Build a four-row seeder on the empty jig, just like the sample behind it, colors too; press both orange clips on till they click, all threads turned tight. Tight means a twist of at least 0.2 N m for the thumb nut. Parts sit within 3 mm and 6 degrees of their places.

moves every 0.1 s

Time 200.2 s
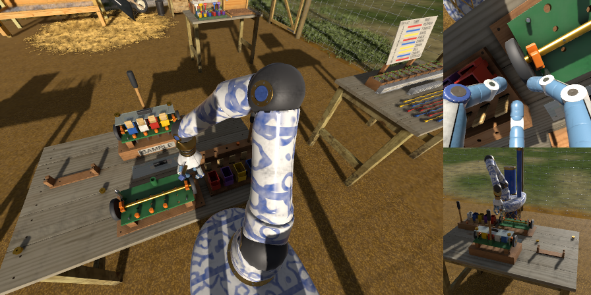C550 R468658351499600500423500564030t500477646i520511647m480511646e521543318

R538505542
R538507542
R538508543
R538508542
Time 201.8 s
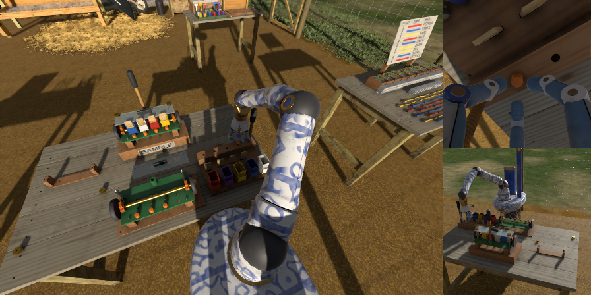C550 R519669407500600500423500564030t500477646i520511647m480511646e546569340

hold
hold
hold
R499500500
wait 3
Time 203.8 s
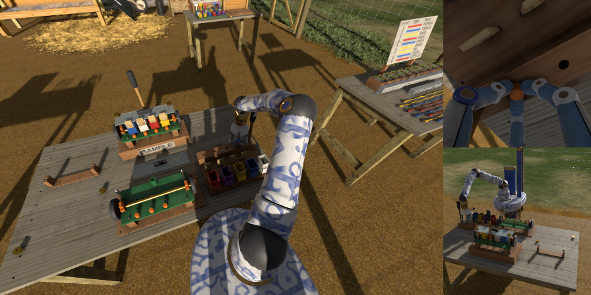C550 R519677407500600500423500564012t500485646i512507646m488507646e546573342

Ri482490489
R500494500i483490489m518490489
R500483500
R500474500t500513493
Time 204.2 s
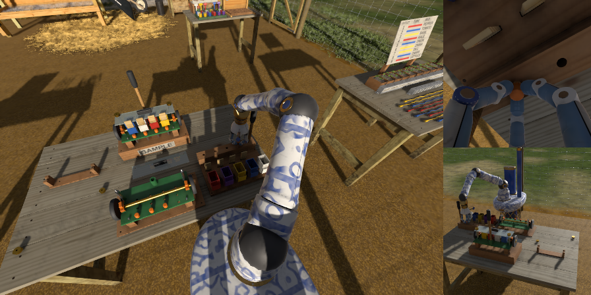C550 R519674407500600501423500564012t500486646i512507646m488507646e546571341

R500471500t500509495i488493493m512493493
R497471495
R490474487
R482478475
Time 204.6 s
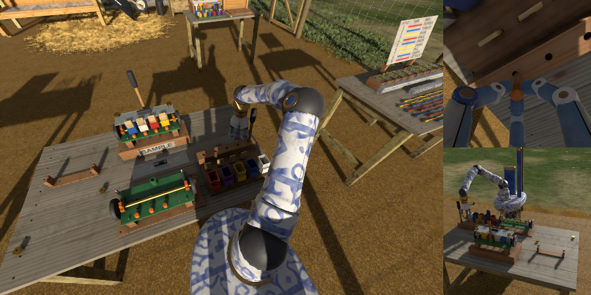C550 R518662405500600501423500564012t500485646i512507646m488507646e545564336

R474483464t500510495i487492492m513493492e494475480
R470487457t500512494i485491491m515492491e492474478
R469490455t500513494i484490490m517491490e489474478
R469491454t500514493i483490489m517490489e487475477
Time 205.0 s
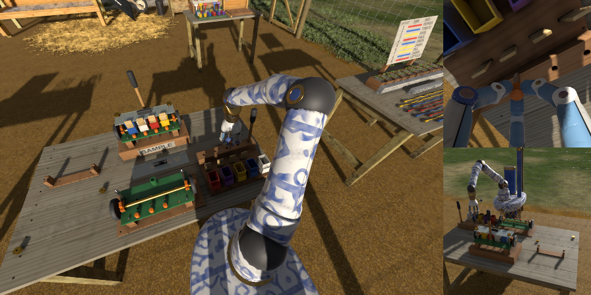C550 R506656389500600501423499564012t500485646i512506646m488507646e541553327

R469491453e486477476
R469490452e485479475
R470490452
R470491452
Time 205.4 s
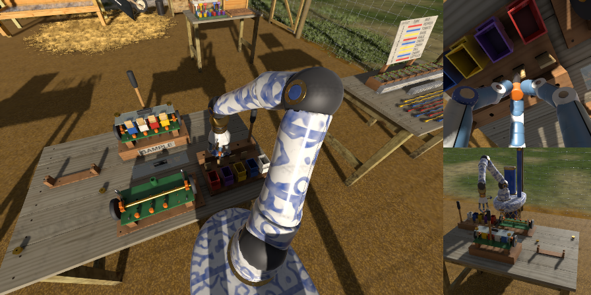C550 R493652369500600501423499564012t500486646i512506646m488507646e535543316

R470491452
R470492453
R468493454
R466497455
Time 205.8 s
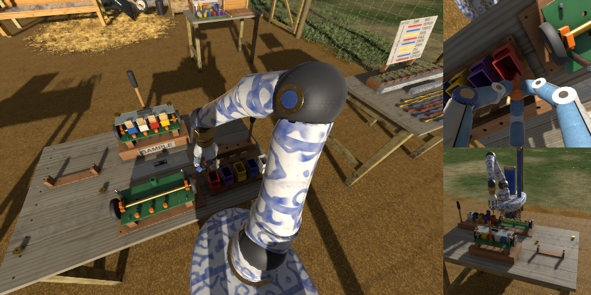C550 R480649350500600501423499564012t500486646i512506646m488507646e526536304

R463501457e484496491
R461507461e485501505
R458514466
R459519473
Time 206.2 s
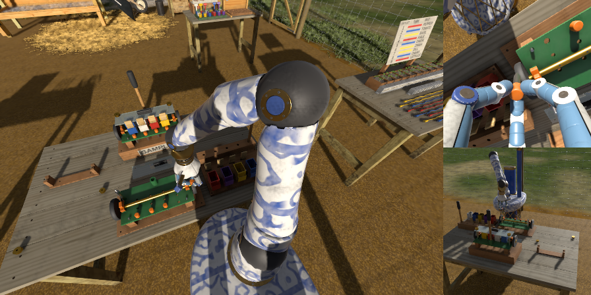C550 R464652333500600501423500564012t500486646i512506646m488507646e518536304

R463521480
R471519486
R478515489
R485510493
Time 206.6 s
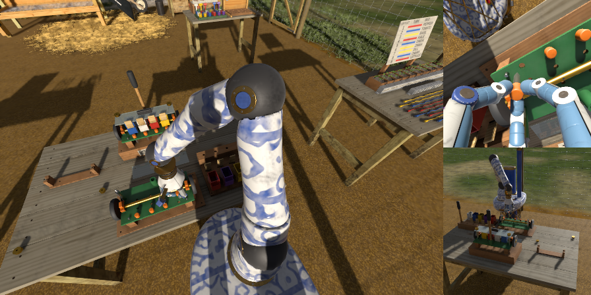C550 R451660326500600500423500564012t500486646i512506646m488507646e508541313

hold
Rt500512494i486492491m514492491
Rt500510495i488493493m511493493
hold
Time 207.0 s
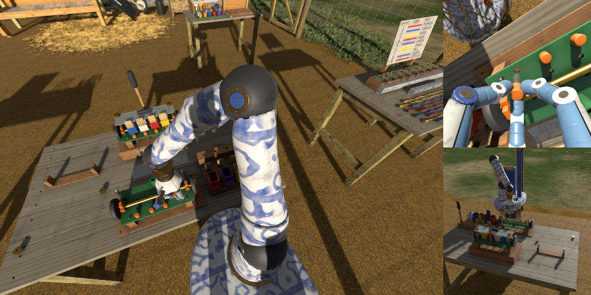C550 R449661326500600500423500564012t500486646i512506646m488507646e507541314

R500502500
R500505501
R500509501
R500513500
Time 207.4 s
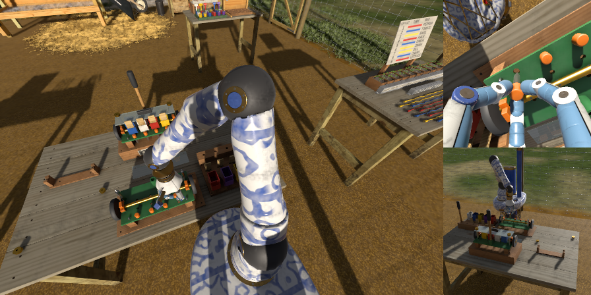C550 R449663326499600500423500564012t500486646i512506646m488507646e506542315

R501515500
R500515500m513492493
R500515500t500512494i486491491m515491491
R500515500
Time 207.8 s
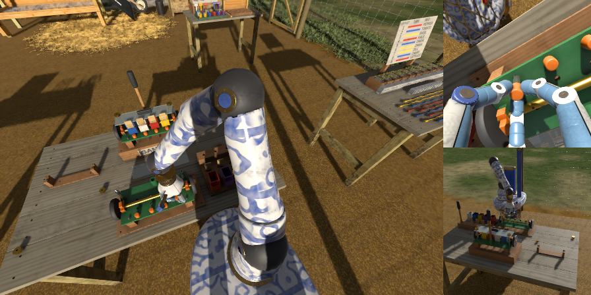C550 R449670326500600500423500564012t500486646i512506646m488507646e502545319

R500514500t500513494i485491491
R500514500t500513493i484490490m516491490
R501511500
hold
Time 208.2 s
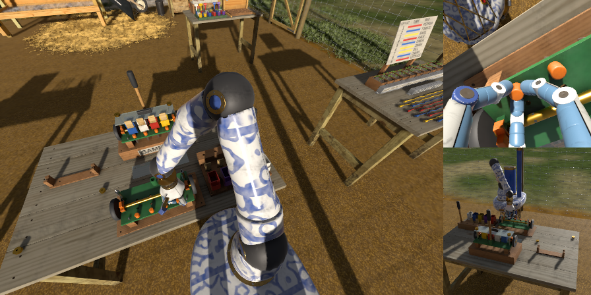C550 R449675326500600500423500564012t500486646i512506646m488507646e499548321

Rm516490490
hold
hold
R500500500500500499500t500507497i492495496m508495496
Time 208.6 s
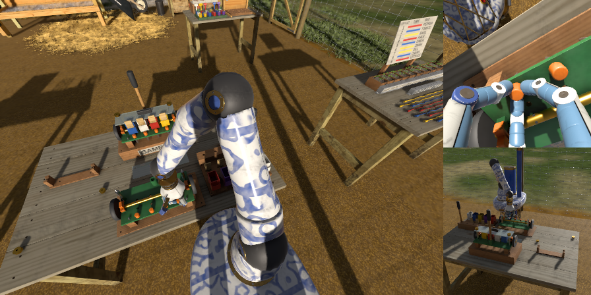C550 R449676326500600500423500564012t500486646i512506646m488507646e499548321

R500501500t500501500i499500500m501500500
Rt500499500i501500500m499501500
R500498500t500498500i501501500m499501500
R500489500t500498499i502501499m498501499e509495497
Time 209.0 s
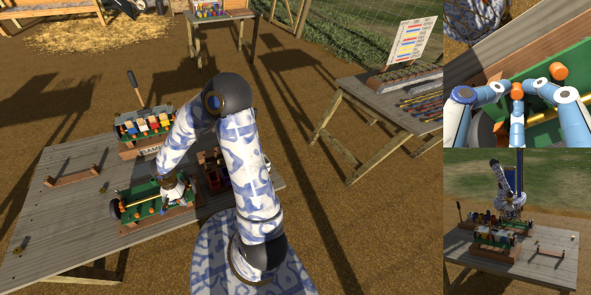C550 R449675326500600500423500564016t500483646i514507647m486508646e499548321

R503478502500501500500t500501499i499499499m501499499e517490492
R512469508500505500500t500498500i502501500m498501500e526484485
R521466514500508500500t500497500i504502500m497502500e531481480
R531470521500509500500t500496501i504503501m496502501
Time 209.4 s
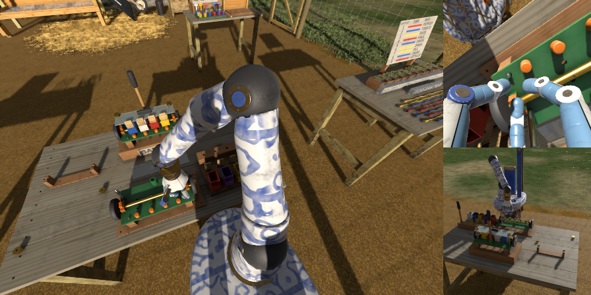C550 R455662330500600501428499569021t500481646i516508646m484509646e508542315

R538478526500509500500
R542486530500508500500
R543492531500508500500
R544497531500508499500t500499500
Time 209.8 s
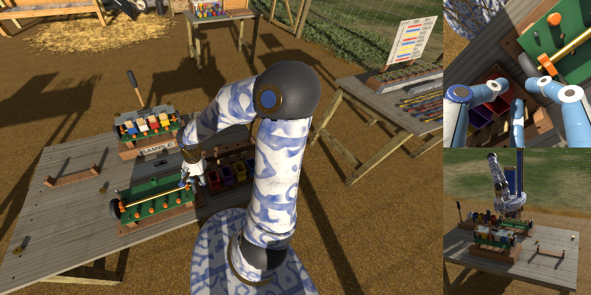C550 R473657342499600501437499578024t500480646i518510647m483510646e520537308

R544501530500508499500e520502502
R545504530500508499500
R545505529500508500500
R545505528500507500500
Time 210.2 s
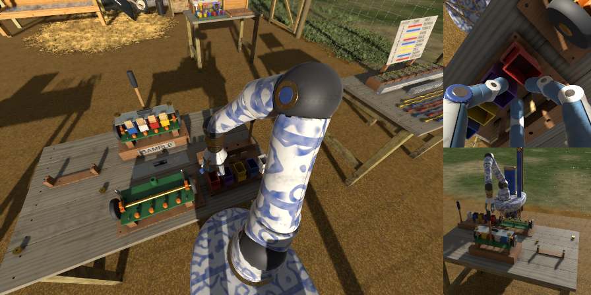C550 R492659354499600500446500584025t500479646i518510647m482510646e529538309

R545505527501507499500
R546506527501507499500
R545507526501508499500
R545507526500508499500e522511510
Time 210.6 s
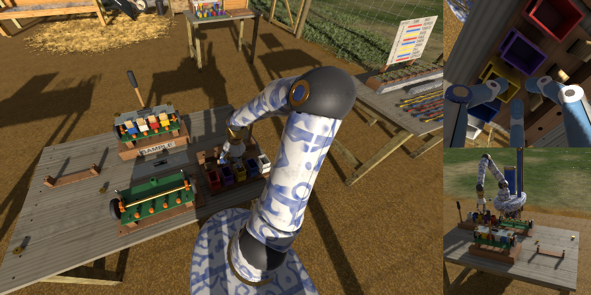C550 R511661365500600500455500590025t500479646i518510647m482510646e537541312

R543506526500507499500e523512511
R538506523501506500500
R532505519501505500500
R524504515501504499500
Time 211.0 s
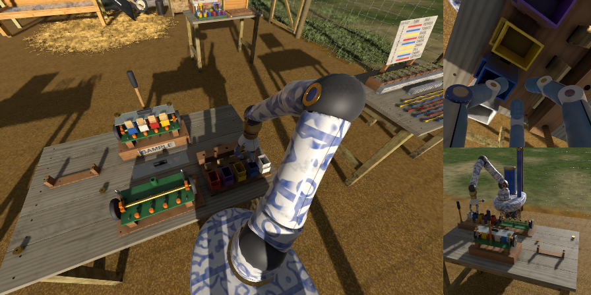C550 R527664374499600500463500593025t500479646i518510647m482510646e545546316

R518503511500503499500
R511501506
hold
hold
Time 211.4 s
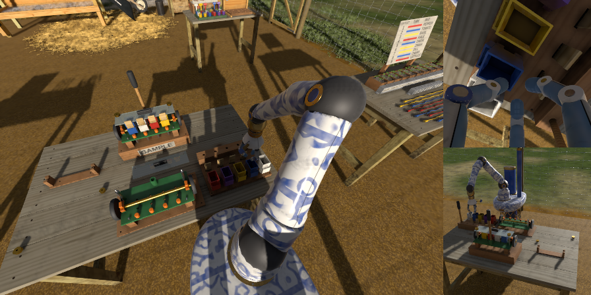C550 R531664377500600500465500594025t500479646i518510647m482510646e547548318

hold
R499507500501500500500
R499513500
R500516500
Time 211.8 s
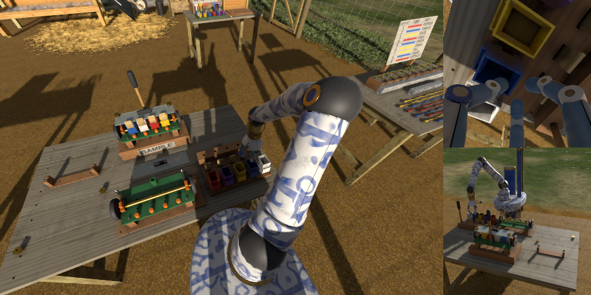C550 R531667377500600501465499594025t500479646i518510647m482510646e547549319

R500515500t500502500i497499500m502499500
R500514499t500505500i495498500m504498500
R500512500i495497500
R500507500t500505500i495497500m504498500
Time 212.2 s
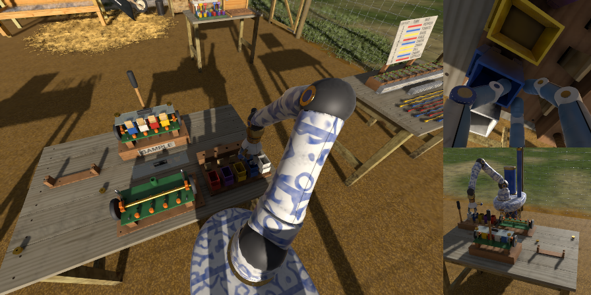C550 R531674377500600501465499594017t500483646i513508647m486508646e548552322

Rt500505500i495497500m504498500
Ri495497500m504498500
Rt500505500i495497500m504497500
Rt500505500i495497500m504497500
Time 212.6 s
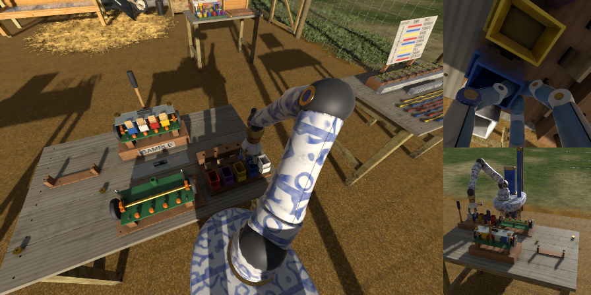C550 R531674377500600501465499594007t500488647i509505647m490506647e548552323

Rt500503500i495497499m504497500
Rt500499500i500499499m505497500
Rm505497500
Rt500508496i491494495m508495495
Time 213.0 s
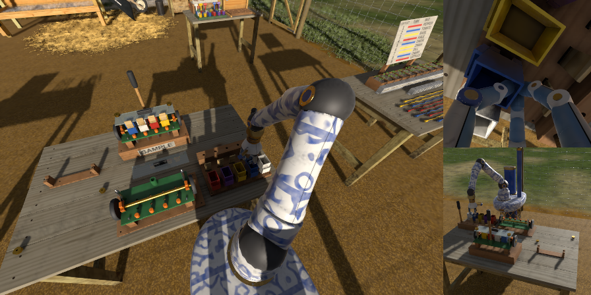C550 R531674377500600501465499594004t500487647i508505647m493504648e548552323

Rt500520490i477486484m521488484
Rt500529481i466481470m531482470
Rt500530479i465480465m533481466
R500497500i466480466m532481467
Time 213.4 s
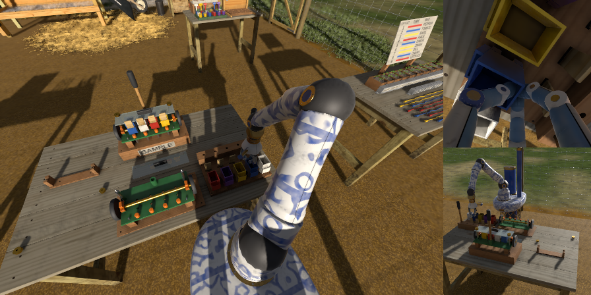C550 R531674377500600501465499594000t500491646i504504646m495504646e548552323

R499488500
R498476500
R495462498
R490453496e492480473
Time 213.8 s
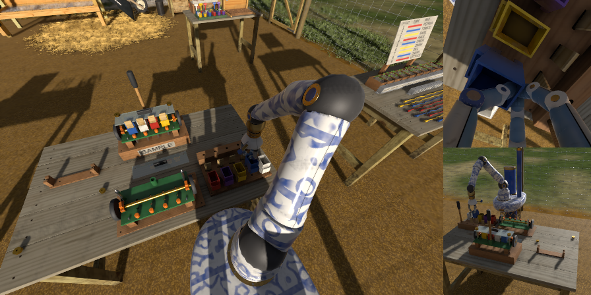C550 R529662376500600501465499594000t500491646i504504646m495504646e546547317

R479453492e487480473
R469459488
R459469483
R454477481
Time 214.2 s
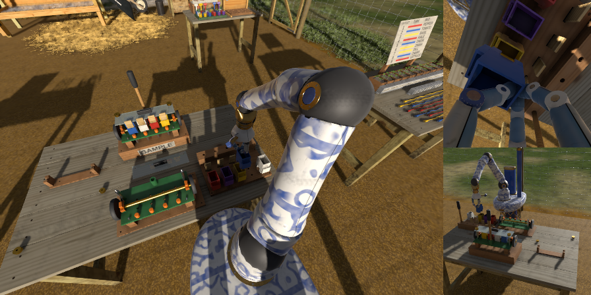C550 R515646371501600502465499594000t500491646i504504646m495504646e538539307

R451485480
R449490479
R449494478
R449496478
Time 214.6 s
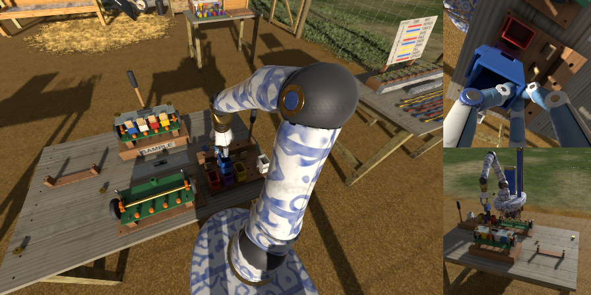C550 R494642362501600501465499594000t500491646i504504646m495504646e529535302

R449497479e487500503
R448498479e488502507
R449500480
R449501480
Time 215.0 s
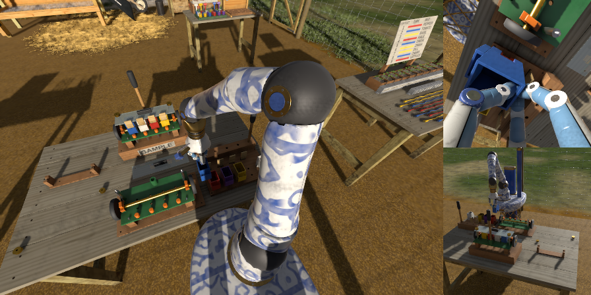C550 R472642354500600501465499594000t500491646i504504646m495504646e522536304

R448502480
R448504481
R448505482
R448506482
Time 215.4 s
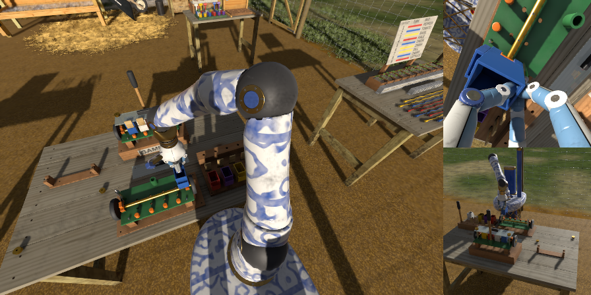C550 R450644346500600501465499594000t500491646i504504646m495504646e513539311

R448507483e472515521
R448509485
R448512486
R449513485
